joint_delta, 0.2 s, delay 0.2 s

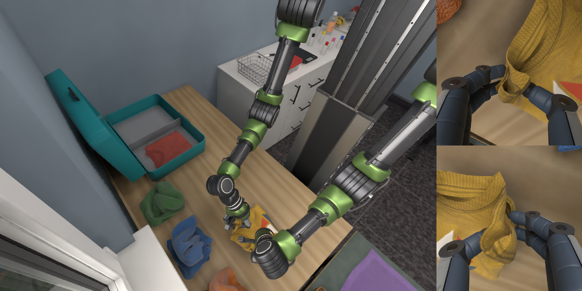R joints -18 13 72 45 -86 81, 495 8 54, 2 10 -99, 38 -92 -8, 2, tips 0 -11 141, 12 8 143, -12 8 144. L joints -5 17 67 31 -113 46, 506 127 55, 0 -6 -100, -80 -60 3, 3, tips 0 9 141, 12 -11 145, -12 -11 144. Torso joints 737. Base. Camera 789 193 942, -44 -47 -77, -76 65 3

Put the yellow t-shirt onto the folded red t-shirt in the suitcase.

R460403691437527532498t500523487i500483491m500482491 L483359760466538505497t500477487i500521490m500521490 B500500500
